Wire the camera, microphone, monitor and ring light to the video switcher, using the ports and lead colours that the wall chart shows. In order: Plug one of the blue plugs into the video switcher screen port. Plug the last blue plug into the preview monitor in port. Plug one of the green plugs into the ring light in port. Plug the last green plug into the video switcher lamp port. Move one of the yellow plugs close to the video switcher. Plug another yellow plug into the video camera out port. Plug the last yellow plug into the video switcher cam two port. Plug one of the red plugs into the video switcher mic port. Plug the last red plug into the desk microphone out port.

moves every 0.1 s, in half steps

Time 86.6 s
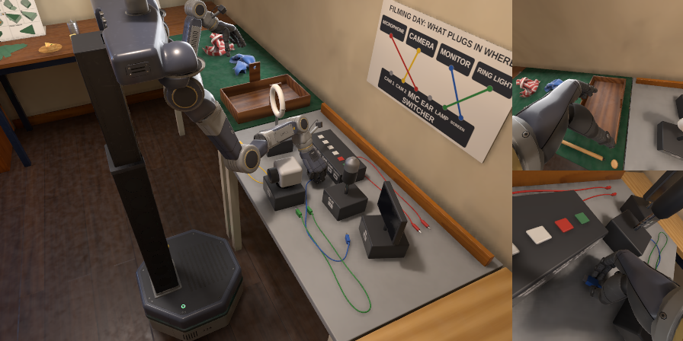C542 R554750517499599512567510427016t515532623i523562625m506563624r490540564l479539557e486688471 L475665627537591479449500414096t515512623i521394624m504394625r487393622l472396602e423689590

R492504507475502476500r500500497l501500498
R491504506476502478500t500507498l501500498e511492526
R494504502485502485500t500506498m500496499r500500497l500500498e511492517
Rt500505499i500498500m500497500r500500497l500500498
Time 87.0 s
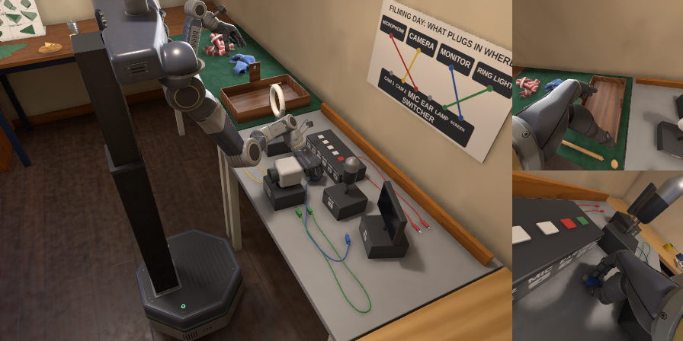C542 R554751518514599496566487426016t515532623i523562625m506563624r490540561l479540555e487687476 L475665627537591479449500414096t515512623i521394624m504394625r487393622l472396602e423689590

Rt500504499m500497499l500500498
Rm500497499r500501498l500501498
R499502498502500504500t500502500i500499500m500498500
R501506497509500511500t500501500i500501500m500499500r499502500l500501500
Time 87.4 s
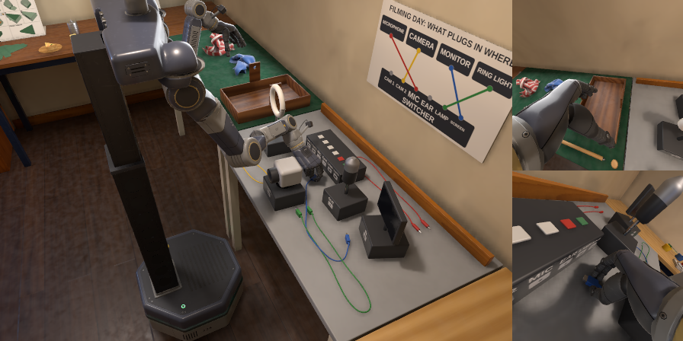C542 R554751518514599496566487426017t515531624i523562625m506563625r491541558l479540552e487686476 L475665627537591479449500414096t515512623i521394624m504394625r487393622l472396602e423689590

R502508495518498517500r500501501l500500501
R501506497513498512500t500501500i500499500m500499500r500500501
R497506499t501500500i500499500m500500499r500499500l500499500
Rt500499500i500500499m500501500r500499499l500500499
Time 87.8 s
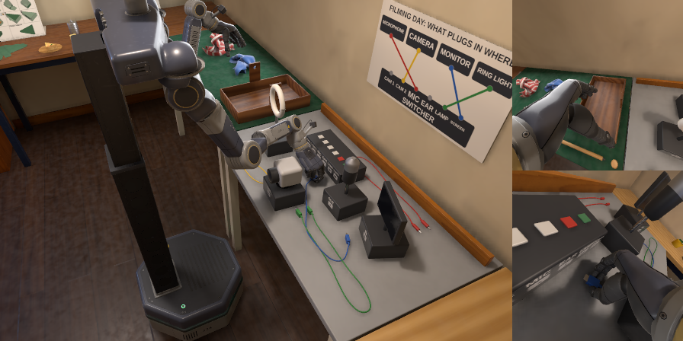C542 R554752518506600504567498426018t514531624i523563625m506563625r490541559l478540553e487687474 L475665627537591479449500414096t515512623i521394624m504394625r487393622l472396602e423689590

Ri500500499
Rt501505499i500497500m500498500r500499507l501499507
Rt503520493i499489497m499491496r500500506l501499505
Rt505534485i497482494m499484493r500501502l500500502
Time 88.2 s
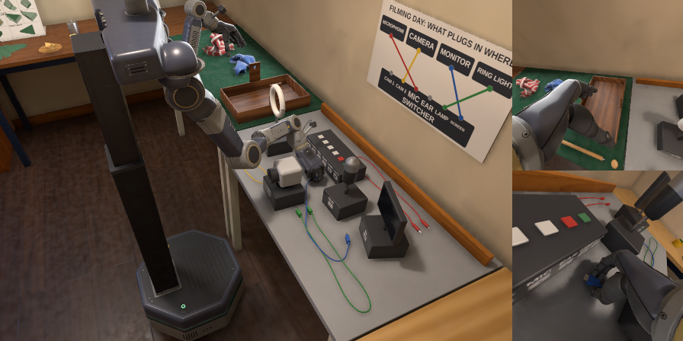C542 R554752518506600504567498426016t515532624i524563625m506563624r490540563l479539557e487687474 L475665627537591479449500414096t515512623i521394624m504394625r487393622l472396602e423689590

Rt505537481i497480492m499482491r500500497l501500498
Rt505536482m499483492r500500497l501501498
Rr500500497l501501498
Rm499482492r500500497l500500498
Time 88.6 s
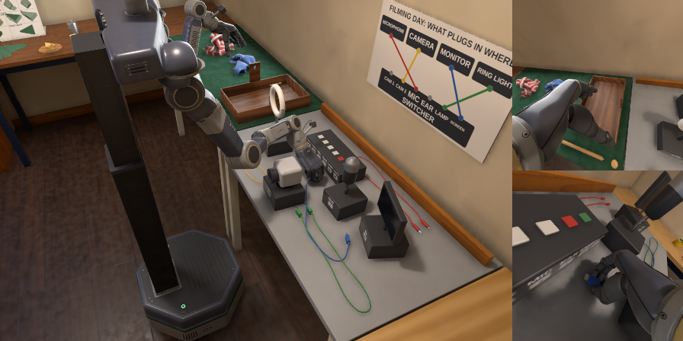C542 R554752519506600504567499426014t515534623i524562625m505562624r490541560l479540555e487687474 L475665627537591479449500414096t515512623i521394624m504394625r487393622l472396602e423689590

Rr500500497l500500498
hold
R497504497r499501498l500501498
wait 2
R497500497r500502499l500501499
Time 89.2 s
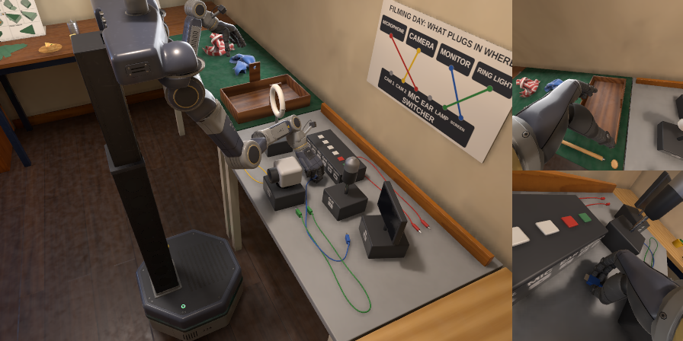C542 R554752519506600504567498426014t515534623i524562625m504562624r490541557l479541552e487687474 L475665627537591479449500414096t515512623i521394624m504394625r487393622l472396602e423689590

R497494497
R498482496500502500500
R502468495500504500500
R509460490500510500500
